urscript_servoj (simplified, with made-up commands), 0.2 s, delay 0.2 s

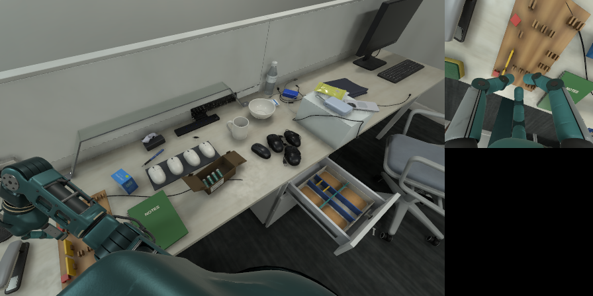R joints -101 49 71 36 -97 134, -92 530 890, -3 -4 -100, 94 -34 -2, 20, tips 0 -18 153, 16 9 153, -15 9 153. Torso joints 579. Base. Head 41 49. Camera 88 52 1471, 49 43 -76, 66 -75 0
servoj([-1.7561, 0.8602, 1.2395, 0.6305, -1.6931, 2.3376])
rq_move(221)
set_thumb([0.000, -0.018, 0.153])
set_index([0.016, 0.009, 0.153])
set_middle([-0.015, 0.009, 0.153])
set_torso([0.579])
set_base([0.000, 0.000, 0.0000])
set_head([0.7178, 0.8582])

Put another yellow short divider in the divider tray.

servoj([-1.8154, 0.8743, 1.0849, 0.5906, -1.5716, 2.2122])
rq_move(222)
set_index([0.015, 0.009, 0.153])
set_base([0.000, 0.000, -0.0001])
